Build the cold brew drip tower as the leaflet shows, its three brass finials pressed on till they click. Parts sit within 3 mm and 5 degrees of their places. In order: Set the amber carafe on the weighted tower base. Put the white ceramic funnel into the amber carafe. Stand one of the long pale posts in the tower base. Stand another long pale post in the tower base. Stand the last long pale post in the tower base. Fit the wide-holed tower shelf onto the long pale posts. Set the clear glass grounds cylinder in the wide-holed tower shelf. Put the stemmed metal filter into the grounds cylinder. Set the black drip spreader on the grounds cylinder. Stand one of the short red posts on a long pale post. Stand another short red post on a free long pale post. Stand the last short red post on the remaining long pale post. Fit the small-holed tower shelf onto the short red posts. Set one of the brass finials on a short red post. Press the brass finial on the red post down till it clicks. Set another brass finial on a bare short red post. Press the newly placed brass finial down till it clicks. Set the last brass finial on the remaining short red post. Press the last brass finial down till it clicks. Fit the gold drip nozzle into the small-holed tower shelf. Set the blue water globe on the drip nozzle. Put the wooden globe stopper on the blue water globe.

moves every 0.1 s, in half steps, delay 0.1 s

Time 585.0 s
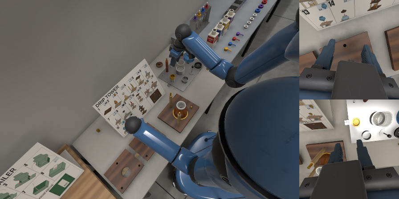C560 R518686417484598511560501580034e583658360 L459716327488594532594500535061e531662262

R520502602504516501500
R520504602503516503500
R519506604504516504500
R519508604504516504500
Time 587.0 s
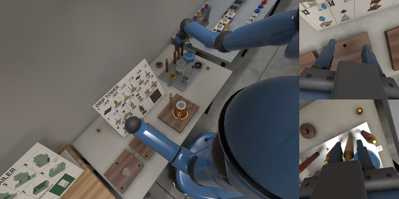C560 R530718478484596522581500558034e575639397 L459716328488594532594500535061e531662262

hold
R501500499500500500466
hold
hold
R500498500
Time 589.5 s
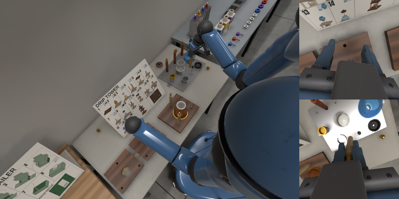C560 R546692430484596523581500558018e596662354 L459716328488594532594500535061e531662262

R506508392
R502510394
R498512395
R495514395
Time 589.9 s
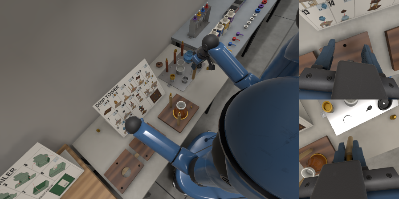C560 R547694407484596523581499558018e608662338 L459716327488594532594500535061e531662262

R491518394
R485522395
R481526399
R477532409
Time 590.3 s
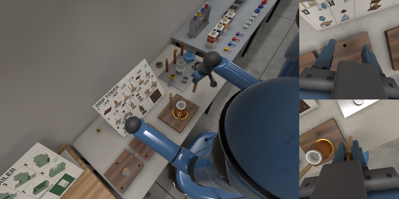C560 R545697383485596523581499558018e622660332 L459716327488594532594500535061e531662262

R478540423
R485544451
R492540479
R497522494
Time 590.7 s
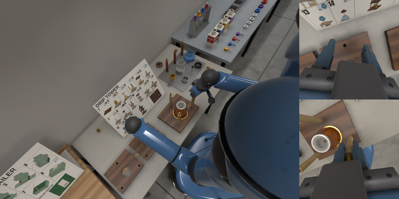C560 R541705367484596523581499558018e628659337 L459716327488594532594500535061e531662262

R499506499
hold
R500500500
R500502500
R500510500
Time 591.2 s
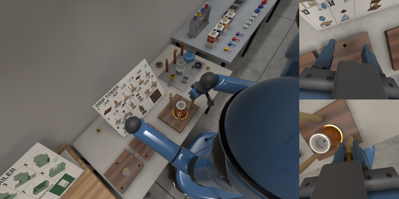C560 R541708366484596523581500558018e628659338 L459716327488594532594500535061e531662262

R500518500
R501518499
R500516500
R500516500
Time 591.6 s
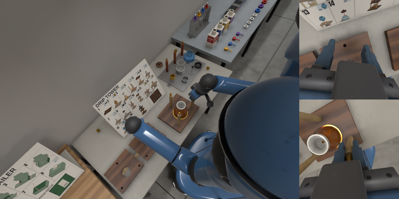C560 R541711366484596523581500558018e629659338 L459716327488594532594500535061e531662262

R500516500
hold
R500502500
hold
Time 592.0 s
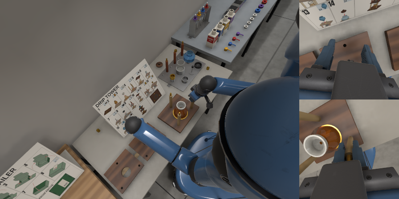C560 R541714366484596523581500558018e629659337 L459716327488594532594500535061e531662262

hold
R500500500499500501513
hold
R500500500500500500500
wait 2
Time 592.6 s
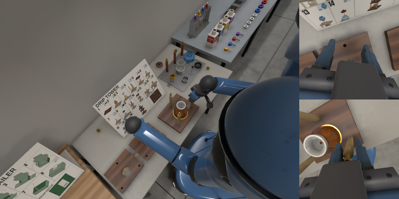C560 R541715366484596522581500558031e629659337 L459716327488594532594500535061e531662262

R500500500
hold
hold
hold
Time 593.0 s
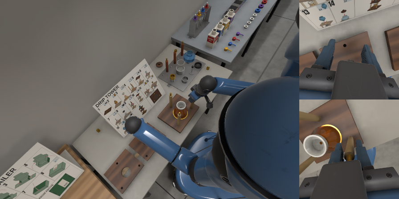C560 R541715366484596522581500558031e629659337 L459716327488594532594500535061e531662262

hold
hold
hold
hold
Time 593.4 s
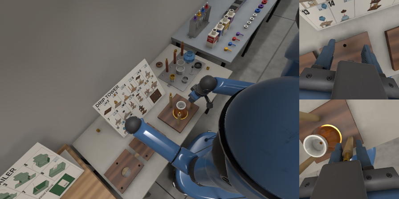C560 R541715366484596522581500558031e629659337 L459716327488594532594500535061e531662262

hold
hold
hold
hold
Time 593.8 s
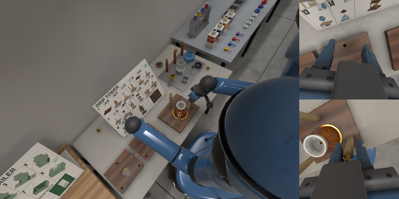C560 R541715366484596522581500558031e629659337 L459716327488594532594500535061e531662262

hold
hold
hold
hold
